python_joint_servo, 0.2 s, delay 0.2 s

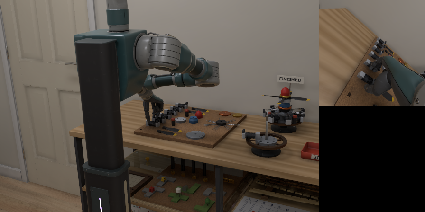R joints 66 9 -100 97 28 -87 101, 483 117 60, 0 -1 -100, 100 -8 0, 46, tips 15 16 125, 24 77 125, 6 77 125, -10 40 66, -21 39 60. Torso joints 778. Base. Camera -1135 -737 695, 85 43 -30, 43 -90 -5
arm.servo_j([1.154, 0.164, -1.741, 1.698, 0.482, -1.513, 1.756])
arm.gripper.move(0.046)
arm.move_thumb(0.015, 0.016, 0.125)
arm.move_index(0.024, 0.077, 0.125)
arm.move_middle(0.006, 0.077, 0.125)
arm.move_ring(-0.010, 0.040, 0.066)
arm.move_little(-0.021, 0.039, 0.060)
torso.move(0.778)
base.move(0.000, 0.000, 0.000)

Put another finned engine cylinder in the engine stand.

arm.servo_j([1.129, 0.170, -1.773, 1.673, 0.445, -1.460, 1.787])
arm.gripper.move(0.030)
arm.move_thumb(0.015, 0.025, 0.125)
arm.move_index(0.024, 0.068, 0.125)
arm.move_middle(0.006, 0.069, 0.125)
